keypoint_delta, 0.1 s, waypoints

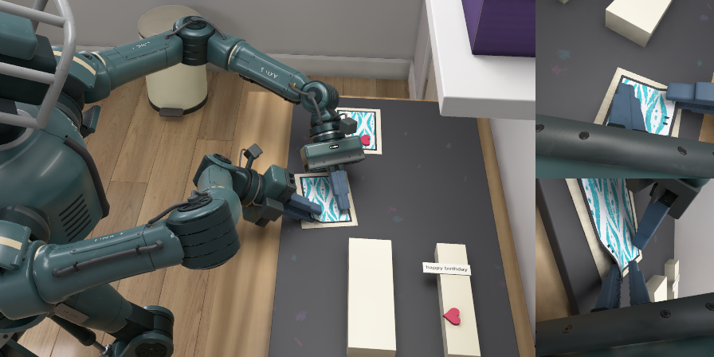R 74 1008 962, 84 54 8, 54 -84 6, 12. L 135 1012 989, 20 63 -75, -97 1 -25, 0. Base. Camera 1898, -1 69 72, 100 1 0

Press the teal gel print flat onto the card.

R487497498496505499501498500 L499511499498503503498504503 B500500500
